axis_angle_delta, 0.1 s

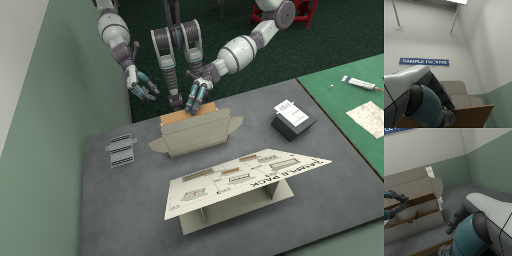R 297 -204 875, 49 60 -63, 85 -49 18, 15, tips 22 34 154, 23 82 155, 9 55 92. L 487 -72 942, 71 -64 -30, -44 -6 -90, 0, tips 21 -47 153, 29 -65 155, 5 -66 154. Base. Camera 888 -137 1489, -50 8 -86, 28 96 -8

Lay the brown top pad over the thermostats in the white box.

right position: 0.0 0.0 0.0; thumb: 0.0 0.0 0.0; index: 0.0 0.0 0.0; middle: 0.0 0.0 -0.1
left position: 0.5 0.1 -0.9; rotation: 0.59 0.36 0.73 0.7; gripper: 0.0; thumb: 0.1 -1.2 -0.4; index: 0.0 0.9 -0.3; middle: 0.0 0.4 -0.2
base: 0.0 0.0 0.0
